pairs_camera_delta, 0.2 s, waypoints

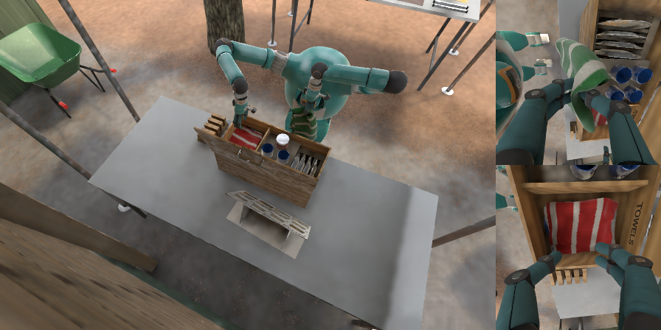R -30 -228 1355, 1 54 84, -45 76 -47, 50, tips 0 -34 145, 12 33 146, -12 33 147. L 300 -270 1305, -4 59 81, -46 71 -54, 0, tips 0 7 144, 12 -9 146, -12 -11 145. Base. Camera 1382, -3 -49 -87

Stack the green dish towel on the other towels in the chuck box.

R: position x=+0 y=+0 z=+0 grip=+1 thumb thumb_x=+0 thumb_y=+0 thumb_z=+0 index index_x=+0 index_y=+0 index_z=+0 middle middle_x=+0 middle_y=+1 middle_z=+0 | L: position x=+0 y=+0 z=+0 thumb thumb_x=+0 thumb_y=-12 thumb_z=-6 index index_x=+0 index_y=+11 index_z=-5 middle middle_x=+0 middle_y=+8 middle_z=-3 | base forward=+0 left=-35 turn_left=+0.0
